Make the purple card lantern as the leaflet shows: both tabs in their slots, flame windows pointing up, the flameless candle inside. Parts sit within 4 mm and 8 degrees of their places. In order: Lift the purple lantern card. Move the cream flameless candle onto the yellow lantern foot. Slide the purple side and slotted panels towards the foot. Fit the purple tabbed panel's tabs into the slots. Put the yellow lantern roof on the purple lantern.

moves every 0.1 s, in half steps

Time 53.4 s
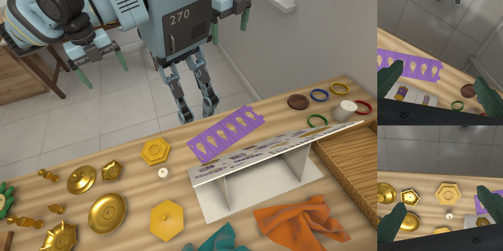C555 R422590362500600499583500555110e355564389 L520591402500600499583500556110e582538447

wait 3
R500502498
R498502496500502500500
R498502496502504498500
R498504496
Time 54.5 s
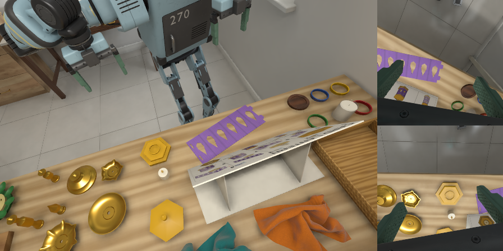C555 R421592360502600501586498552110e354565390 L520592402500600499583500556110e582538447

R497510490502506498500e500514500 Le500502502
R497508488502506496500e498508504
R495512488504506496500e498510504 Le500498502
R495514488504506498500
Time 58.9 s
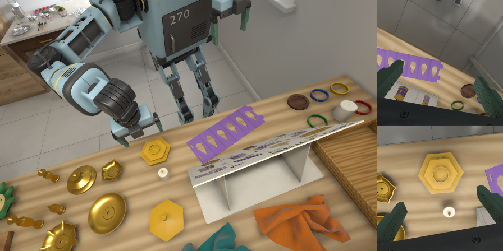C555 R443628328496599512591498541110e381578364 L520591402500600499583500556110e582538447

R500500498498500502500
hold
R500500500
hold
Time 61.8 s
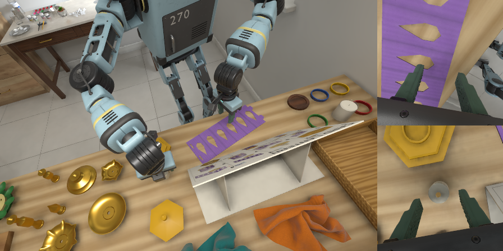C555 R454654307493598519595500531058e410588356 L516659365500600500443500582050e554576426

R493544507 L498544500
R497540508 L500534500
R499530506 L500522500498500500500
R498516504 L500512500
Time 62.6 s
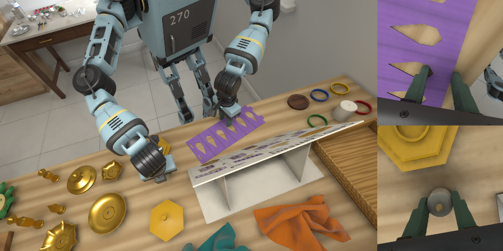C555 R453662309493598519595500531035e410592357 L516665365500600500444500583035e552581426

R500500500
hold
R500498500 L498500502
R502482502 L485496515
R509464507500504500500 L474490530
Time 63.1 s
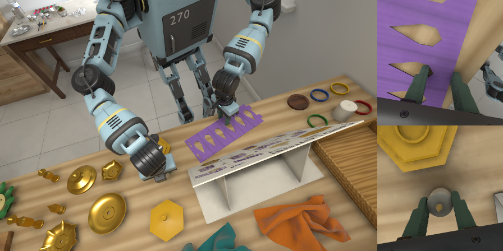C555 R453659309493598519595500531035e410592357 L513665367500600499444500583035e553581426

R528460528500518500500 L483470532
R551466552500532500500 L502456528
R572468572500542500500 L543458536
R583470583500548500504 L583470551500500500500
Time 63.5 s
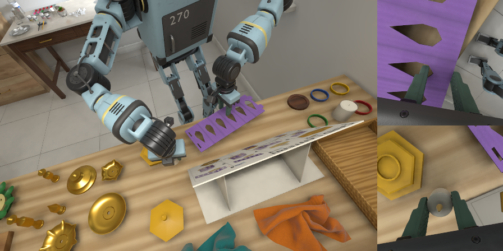C555 R465652321499598519600500506035e406590357 L518657375500600499444501583035e561574428

R590470589500552500504 L607470559498500498500e603452552
R590470587502552498500 L618464562494500495500
R583472581502550498500 L619456558481500486500
R572476574500546500500 L621452554468502477500
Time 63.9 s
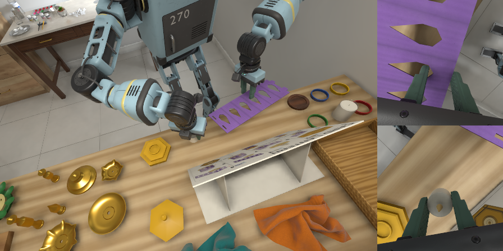C555 R484645340507598519595500469035e409592358 L543648388508599488444515582035e584562442

R555480556500534500500 L619444550462502473500
R537488535500522500500 L617442550462500473500
R517494517500512500500 L610444547464500475500
R504498506 L602450544468502477500e555476606
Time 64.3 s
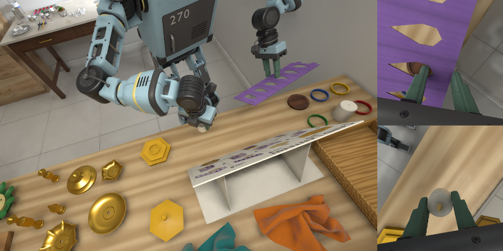C555 R491643346509598517589500455035e412593358 L568636399525588460451547573035e601551464

L577462534476502482500e542498589
L552476522485500489500e530518568
L527490510492500495500
L508498501
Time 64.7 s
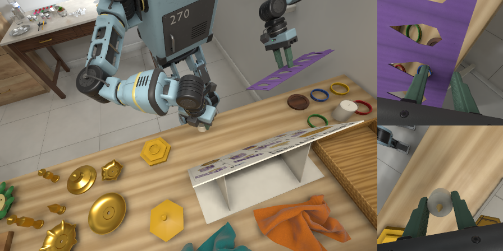C555 R491643346509598517589500455035e412593358 L578631403531582451455558568035e607552480

hold
hold
B500500499
B502496490
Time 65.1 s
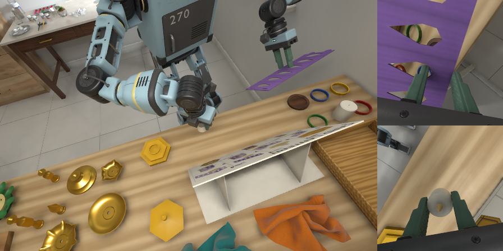C555 R490643346509598517589500455035e412593358 L578631402531582451455558568035e607552479

B504490474
R498502496 B506484456
R495504495502500498500 L496500497 B508480444
B509478438
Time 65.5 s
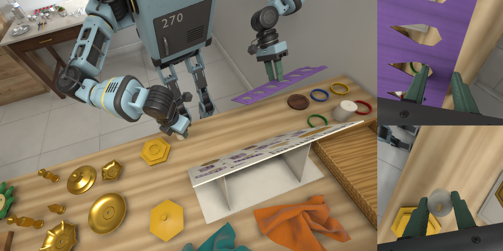C555 R467643338512598516582499443035e394593360 L561632382524582448465558574035e603552458

B508478440
B507481448
B505487462
B503493480
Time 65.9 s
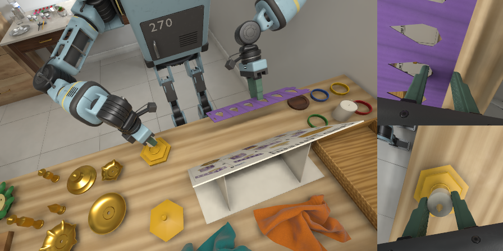C555 R442643334515598515573499432035e371593367 L541631363517582445476558578035e592552430

hold
hold
hold
hold
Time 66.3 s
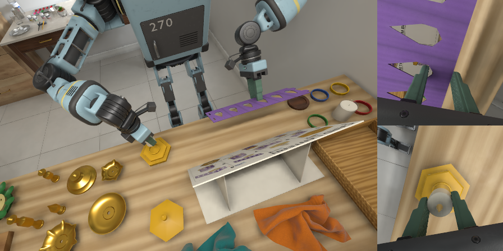C555 R442643334514598514573499432035e370593367 L542632364516582445476558578035e592552429

hold
hold
hold
R500502500 L500504500
R498520501 L500524500
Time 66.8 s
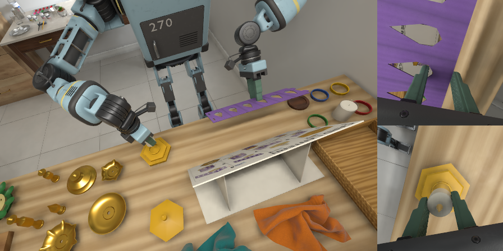C555 R442643334514598514573499432035e370593367 L542632364516582445476558578035e592552429

R498540501 L499544498
R500546500 L499552498
R500540500 L498546501
R498524501 L498528501
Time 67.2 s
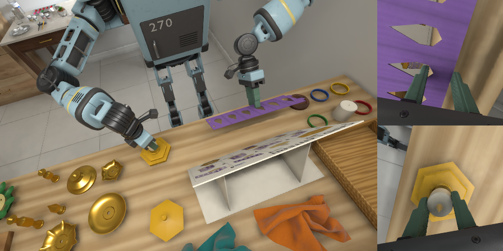C555 R442652334514598514573499432035e370597368 L542642363516582445476558578035e591559426

hold
hold
hold
R502506499
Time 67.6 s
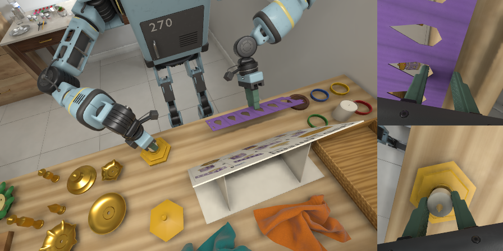C555 R442653334514598514573499432035e370597369 L541643363516582445476558578035e591560426

R504512499502500499500
R502516499
R500514500
hold
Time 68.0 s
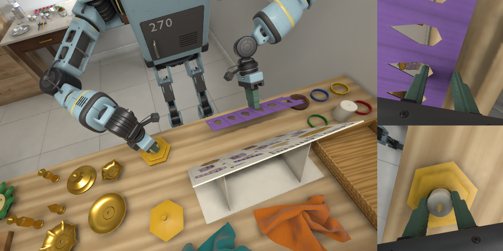C555 R442656334515598515573500432035e371598369 L541643363516582445476558578035e591560426

R504502500
R522500507
R542500514
R562498521
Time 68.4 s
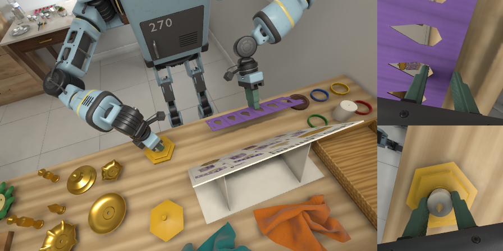C555 R448656336514598515573500432035e374599368 L541643363516582445476558578035e591560426

R573498523
R578500525
R577500526
R576500524
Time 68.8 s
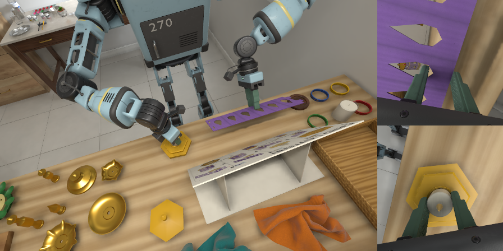C555 R465656341515598515573500432035e386602365 L541643363516582445476558578035e591560426

R571500522
R557500519
R537500513497500499520
R519500505
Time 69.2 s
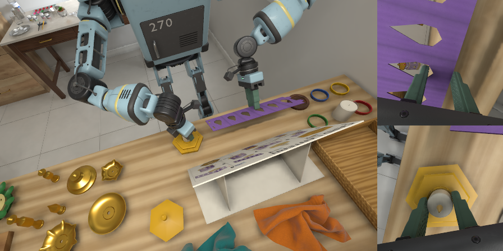C555 R476656345515598515573499432044e395603364 L541643363516582445476558578035e591560426

R507500502500500500500
hold
R498498501 L497500497
R495480498 L481494484490500497500e483500479
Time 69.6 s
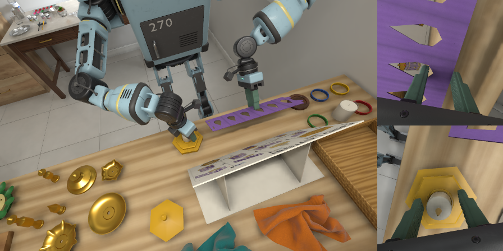C555 R476656345514598515573500432055e396603364 L541643363517581444476558578035e591560426

R491458493502500499472 L463488465478500493500
R483432494504504499500 L453486441461500489500
R471414498507508495500 L447482424447498486500e431526428
R460396501514512492500 L423470423450500487500e395494408
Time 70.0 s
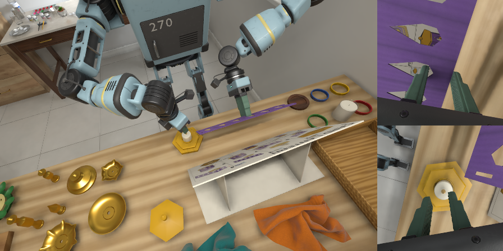C555 R471639344518597518570500429027e392597362 L530639350523559423482581556035e581564414

R453388501522516489500 L395458427461500489500e376482407
R461382494527522485500 L384456440474500493500e382492428
R476380483528526485500 L391460452483500496500e401500450
R501380465532528483500 L418468465e428500470
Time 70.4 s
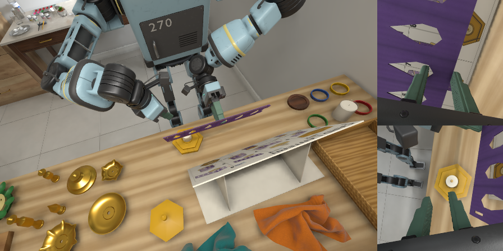C555 R464613341532589532557508418027e383589361 L506630337525543413486590541035e556562398

R521392449538530481500 L446484478497500499500e452502482
R540408431539532478500 L476492488
R552432420541536478500 L492498497
R554466417541538478500
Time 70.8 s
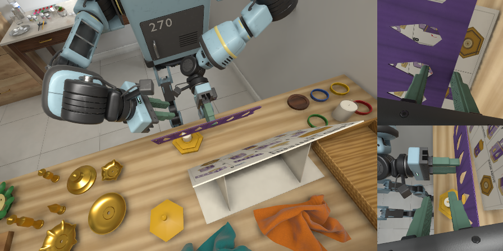C555 R473595326556570545539527412027e394582357 L501629335526542413487591540035e549563396

R545496422539536478500
R526518440531528481500
R511526461521522488500
R504522481510512494500
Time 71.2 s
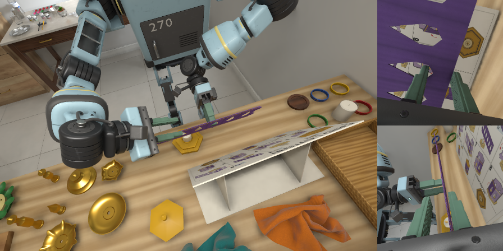C555 R477598315572552546526542413027e404582357 L501629335526542413487591540035e549562396

hold
hold
hold
R497514503501500502500
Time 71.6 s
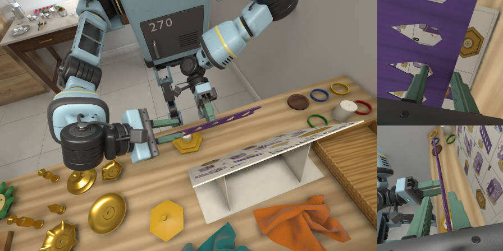C555 R478598314572552546526542413027e404583357 L501628335526542413487591540035e549562396

R494526507
R494534511
R493536516
R495532515
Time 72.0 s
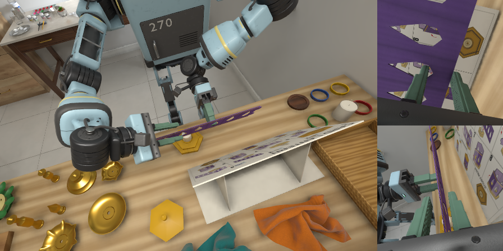C555 R476606317572552546525543413027e401588358 L501629335526542413487591540035e549562396

R496524512500498500474
R498514507
hold
R500500500
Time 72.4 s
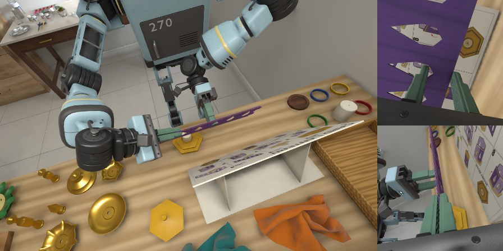C555 R476608318571552547526542413002e399590359 L501629335526542413487591540035e549562396

L500500500500500500510
hold
hold
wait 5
R497502497497502499500 L499498503
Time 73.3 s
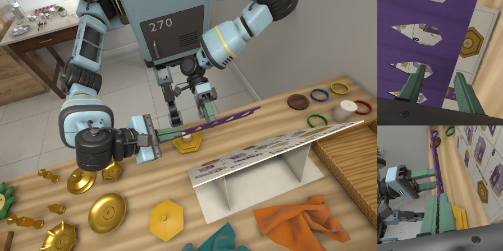C555 R476608318571552547526543413002e399590359 L501629335526542413487591540045e549562396

R486506486486506497500 L495490519
R468510474472508494500 L490480534503500501485
R443508458457512489500 L493468531521502505500
R422506453450514487500 L496460519540504508500
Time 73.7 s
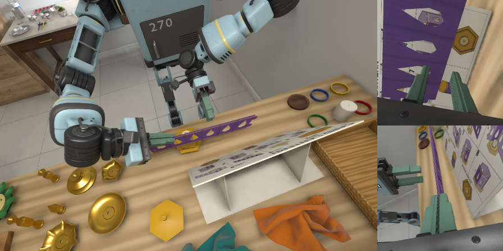C555 R469610313576557531522523405002e389593361 L500625340524548416485587546030e551559397

R421508494460512490500 L501462504547506510500
R433516548476506494500 L506468493547506510500
R441520574486504497500 L508468488549504511500
R448526580 L508462488556506512500
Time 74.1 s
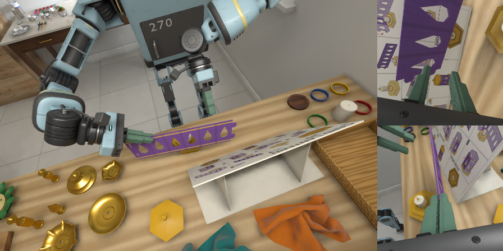C555 R453613319581558513516500401002e365599372 L501617340517576438482564574030e558549401

R461538566 L510456487562506515500
R482558531 L510454487563506514500
R496566501 L509460490562508515500
R500562496 L506474493556508512500
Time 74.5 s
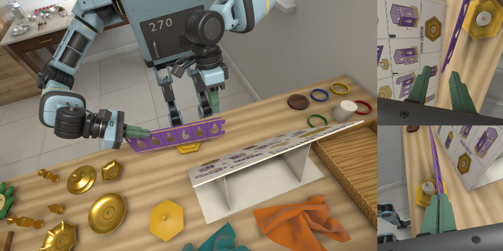C555 R448624327581558513516500401002e357603380 L503607337505597478481523596030e556546401

R500546500 L504498494545506510500
R501524502 L499534498524504506500
R501506502 L501558502507502502500
L503558501502500499500
